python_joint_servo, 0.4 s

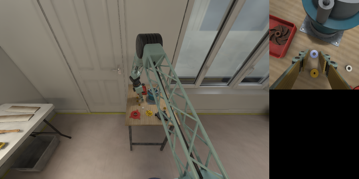R joints -14 58 88 -27 37 111, 907 121 28, 7 -27 -96, -97 -26 0, 38. Torso joints 147. Base. Camera 66 210 830, 79 0 -61, 0 -100 0
arm.servo_j([-0.243, 1.019, 1.527, -0.479, 0.644, 1.945])
arm.gripper.move(0.038)
torso.move(0.147)
base.move(0.000, 0.000, 0.000)

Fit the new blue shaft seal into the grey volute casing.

arm.servo_j([-0.160, 1.015, 1.508, -0.122, 0.621, 1.566])
